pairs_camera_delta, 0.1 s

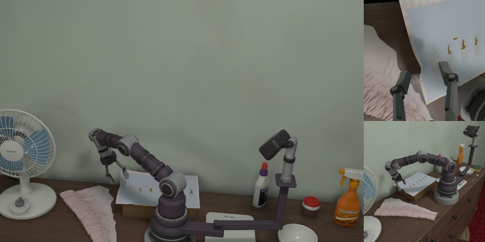R -228 203 1879, 35 82 46, 93 -34 -11, 46. Camera 1175, 5 -88 -46

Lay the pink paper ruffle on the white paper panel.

position x=-34 y=-12 z=-19 rotation rx=-1.0 ry=-9.1 rz=+5.3 grip=+20
